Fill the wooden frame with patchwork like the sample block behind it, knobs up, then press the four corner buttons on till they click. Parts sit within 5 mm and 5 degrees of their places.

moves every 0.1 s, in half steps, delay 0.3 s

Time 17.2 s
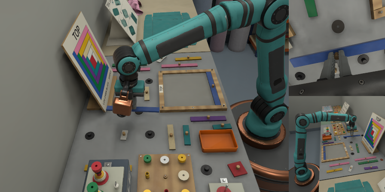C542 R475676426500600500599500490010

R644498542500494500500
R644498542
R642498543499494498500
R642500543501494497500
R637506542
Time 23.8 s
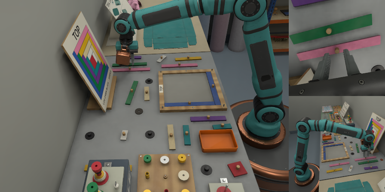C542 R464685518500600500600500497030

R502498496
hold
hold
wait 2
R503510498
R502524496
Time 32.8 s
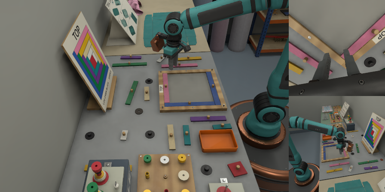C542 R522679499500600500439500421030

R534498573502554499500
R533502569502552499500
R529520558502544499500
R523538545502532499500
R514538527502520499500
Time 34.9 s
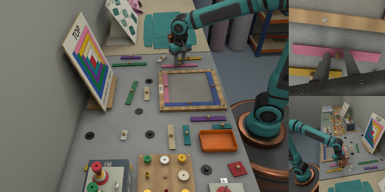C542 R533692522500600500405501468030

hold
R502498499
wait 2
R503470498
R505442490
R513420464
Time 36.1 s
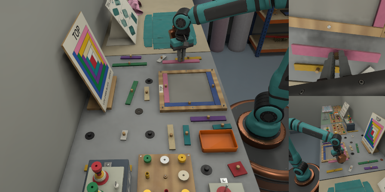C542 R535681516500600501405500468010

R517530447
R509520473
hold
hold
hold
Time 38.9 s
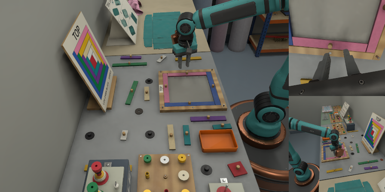C542 R533680501500600500404500471030

R365498556500518500500
R365498556501518502500
R365498556501518502500
R365498556501518502500
R365498556501518502500
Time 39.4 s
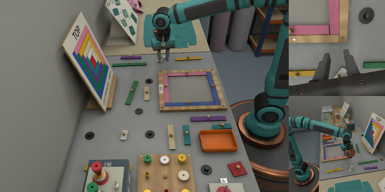C542 R507678512501600500402501482030

R365500556501518502500
R365502556501518502500
R370510552500516500500
R394530542500512500500
R426548529500510500500
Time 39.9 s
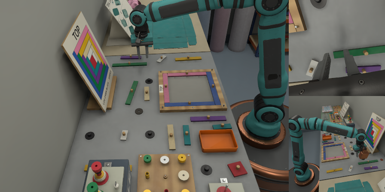C542 R481678523500600500400500494030

R460544515
hold
hold
hold
hold
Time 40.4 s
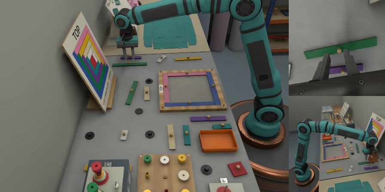C542 R464685530501600500400501502030

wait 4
R500512500
R498524501
R498534501
R500534500
R502526499
R502518499
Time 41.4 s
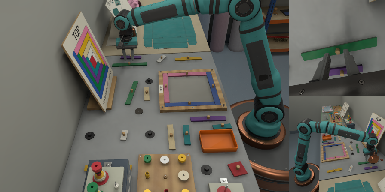C542 R463687531500600500400500502030

hold
hold
hold
R502496499501500502470
hold
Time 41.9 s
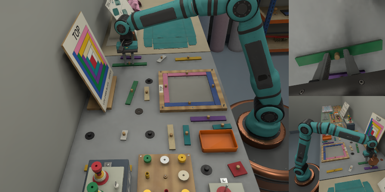C542 R463692531500600500400500502030

hold
hold
hold
hold
R503466498
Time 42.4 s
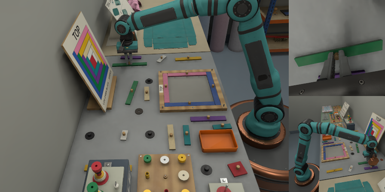C542 R463692531500600500400500502010

R508434495500496500500
R529402482500488500500
R553394467500478500500
R580416450500466500500
R599444439500456500500
R609472430500450500500
R614488427499448498500
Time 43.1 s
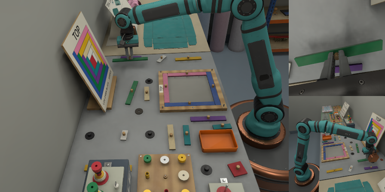C542 R466681529500600500400500497010

R617494427499448498500
R617498427500448500500
R617498427500448500500
R617498427500448500500
R618498429500448500500
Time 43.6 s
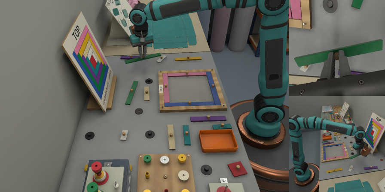C542 R486674516500600500406500466010

R618498429500448500500
R617498427500446500500
R618498429499446498500
R617498427499448498500
R617498430499448498500
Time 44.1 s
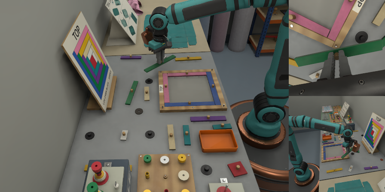C542 R508674502499600501424500435010

R617498430500448500500
R617498430500448500500
R618498429500448500500
R618498429499448498500
R618504429499448498500
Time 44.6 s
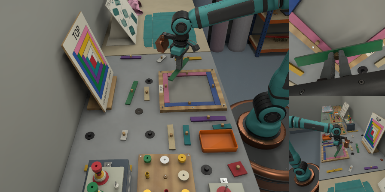C542 R531674488500600501452500412010

R613514432499450498500
R590538444497460499500
R564558463497472499500
R534554479
hold
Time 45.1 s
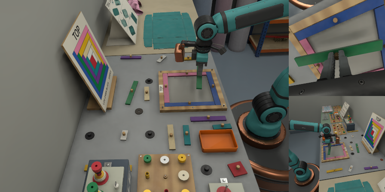C542 R553675474500600501485501401010

R505512497500498500500
hold
hold
hold
hold
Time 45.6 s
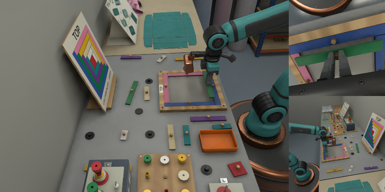C542 R561683469500600500498500400010

hold
R501498502
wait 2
R501518502
R502536503
R505542504
R507534503
R507518500
hold
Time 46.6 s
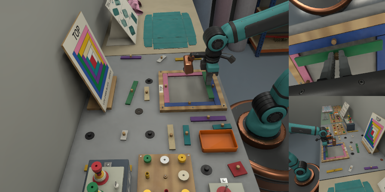C542 R561686470500600500498500400010

hold
hold
R503500501500500500520
hold
hold
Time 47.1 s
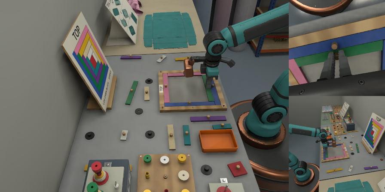C542 R561690470500600500498500400010

R502498499
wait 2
R500470500
R491442501
R462422500501500502500
R429424499500500504500
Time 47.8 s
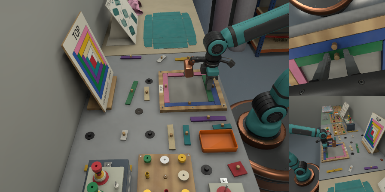C542 R562690470500600500498500400030

R396446499
R372470499499500506500
R361488499499500506500
R356496500500500507500
R356498500500500507500
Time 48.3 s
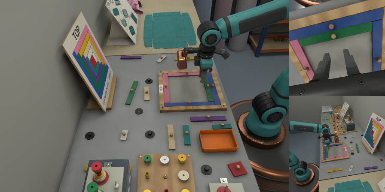C542 R551678470498600500498500400030

R356498500501500509500
R356498500
R356498500500502507500
R356498500500502507500
R356498500501502509500
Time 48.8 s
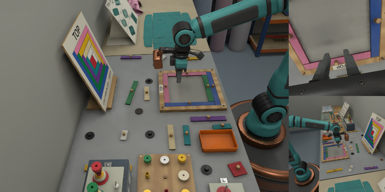C542 R522677470494600500498500400030

R356498500501500509500
R358498499501500509500
R358502499
R363510500500500507500
R390532500
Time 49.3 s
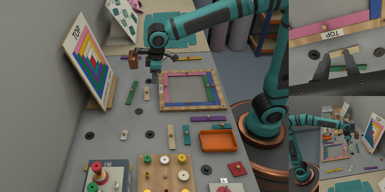C542 R494677470490599500497500400030

R425548500
R461544501
hold
hold
hold
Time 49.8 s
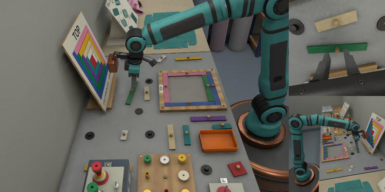C542 R471682470487599500497500400030

hold
R498514501
R496528500
R494536501
R494536501
R497526499
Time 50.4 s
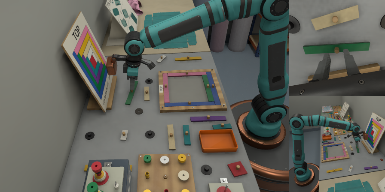C542 R470685470486599500497500400030

R500516500
R500508500
hold
hold
R502498499501500502470
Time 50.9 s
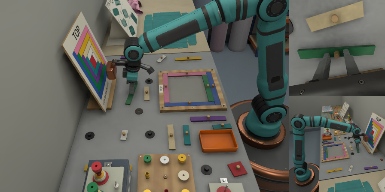C542 R469692470487599500497500400030

hold
hold
hold
hold
hold
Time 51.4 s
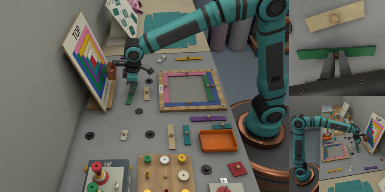C542 R468692470486599501497500400011

R503464501500502500500
R509432499500504500500
R528406492500516500500
R552406484500530500500
R573432478500542500500
R587462474500550500500
R591486472500552500500
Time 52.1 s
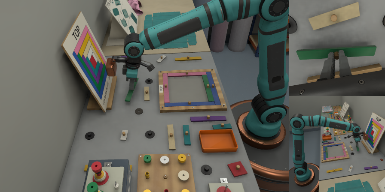C542 R470685470486599501495500400010

R594496473500554500500
R593496471500554500500
R595498471500554500500
R595498471500554500500
R595498471499554498500
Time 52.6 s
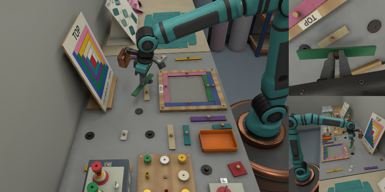C542 R483677466486599505467500406010

R594498473499554498500
R594498473499554498500
R594498473500554500500
R594496473500554500500
R594496473500554500500
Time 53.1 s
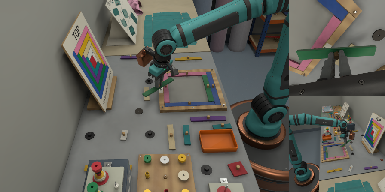C542 R503677459489599510433500426010

R595498471500554500500
R594498473500554500500
R591504472499554498500
R578524478499546498500
R559546482499534498500
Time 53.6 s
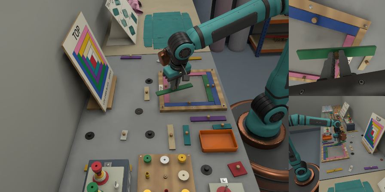C542 R519677454493599513412500452010

R536544490
R518528496500510500500
hold
hold
hold
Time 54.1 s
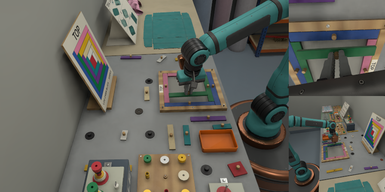C542 R534681449497599514402500482010

hold
R502518499
R502536499
R502542496
R502534496
R502518496
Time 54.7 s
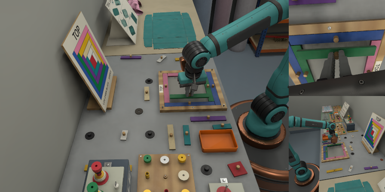C542 R536684449498599514401500485010

hold
hold
hold
R502500499498500501520
hold
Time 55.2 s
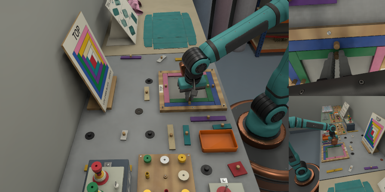C542 R536690448498599514401500484010

hold
R500498500500500500500
hold
hold
R503496501
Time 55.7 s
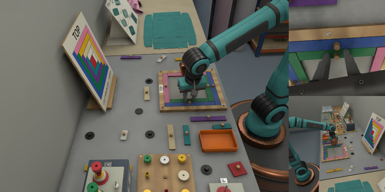C542 R536690448497599514401500484030

hold
hold
hold
R499470498
R494442494
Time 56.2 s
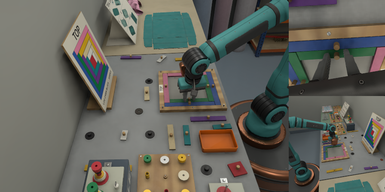C542 R536690448498599514401500484030

R474418474496502500500
R451418451492504498500
R423440425489506497500
R406466410486506497500
R398486401486506497500
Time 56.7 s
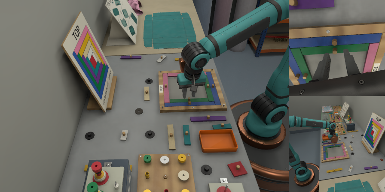C542 R534682446497599513401499485030

R396494397486506500500
R396498397486508500500
R395498396484508501500
R395498396484508501500
R393498397483508499500
